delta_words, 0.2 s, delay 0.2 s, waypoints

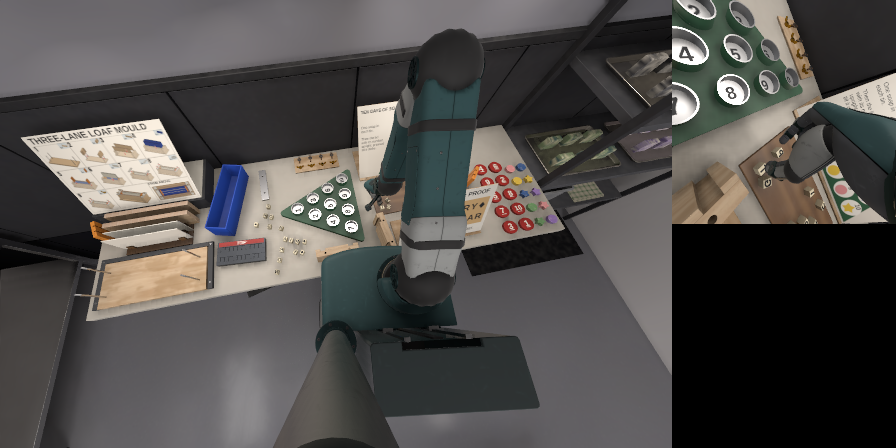R 161 804 433, 32 94 -11, -45 25 86, 20, tips 15 22 124, 15 71 126, 6 43 74. Base. Head -3 68. Camera 893, 0 93 37, 100 0 0

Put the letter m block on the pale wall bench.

R right 56 down 14 away 27 tipaway 1 tipright 1 close 1t500500500i500500500m500500500 B500500500
